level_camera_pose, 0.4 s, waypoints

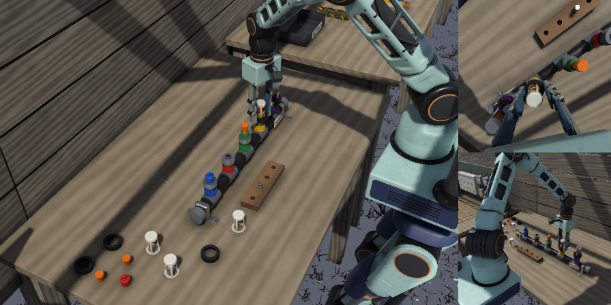R 81 895 1216, 0 100 0, -74 0 -67, 43. Base. Camera 1004, -1 65 76, 100 1 0
R520724554500600500426500433043 B500500500

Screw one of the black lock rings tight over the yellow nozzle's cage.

R520724554500600500426500433053
